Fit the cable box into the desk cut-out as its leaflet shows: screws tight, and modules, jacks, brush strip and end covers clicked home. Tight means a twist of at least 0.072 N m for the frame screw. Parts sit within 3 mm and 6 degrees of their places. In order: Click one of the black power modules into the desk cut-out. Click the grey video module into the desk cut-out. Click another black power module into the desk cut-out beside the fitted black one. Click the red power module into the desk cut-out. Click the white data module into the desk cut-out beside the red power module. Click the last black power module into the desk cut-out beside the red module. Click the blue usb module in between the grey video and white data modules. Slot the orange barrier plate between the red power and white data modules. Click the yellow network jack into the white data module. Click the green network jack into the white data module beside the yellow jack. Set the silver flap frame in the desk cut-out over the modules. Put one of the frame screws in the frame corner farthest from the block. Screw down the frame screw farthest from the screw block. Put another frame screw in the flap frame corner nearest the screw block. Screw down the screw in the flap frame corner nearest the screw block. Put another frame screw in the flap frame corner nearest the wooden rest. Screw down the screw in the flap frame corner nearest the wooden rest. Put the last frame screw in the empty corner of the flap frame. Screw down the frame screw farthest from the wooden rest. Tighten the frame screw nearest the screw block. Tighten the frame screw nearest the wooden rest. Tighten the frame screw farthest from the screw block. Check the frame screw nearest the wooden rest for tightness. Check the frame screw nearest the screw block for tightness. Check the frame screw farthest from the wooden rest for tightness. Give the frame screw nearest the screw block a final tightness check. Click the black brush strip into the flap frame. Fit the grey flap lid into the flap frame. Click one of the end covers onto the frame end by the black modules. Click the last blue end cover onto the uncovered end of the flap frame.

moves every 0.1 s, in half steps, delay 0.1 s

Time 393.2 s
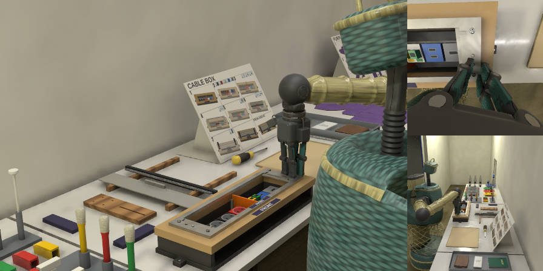C518 R558654641500600500577500564018e667618688

R495502492500396500500e484518508
R496500490500400500483e488518507
R498500494500436500500
R498500497500484500500
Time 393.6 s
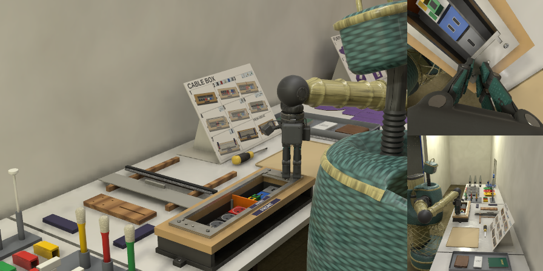C518 R557655639500600500503500600008e663623689

R499500503500538500500
R500500507500584500500
R503500508502602499500e513482494
R505500508502606499500e513488494
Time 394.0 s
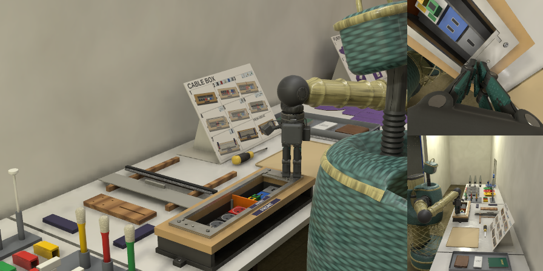C518 R557655640500600500530500595007e664621689

R506500506500604500500e516486492
R506500506502604499500e516480492
R507500503502604499500e514480491
R508500502502606499500
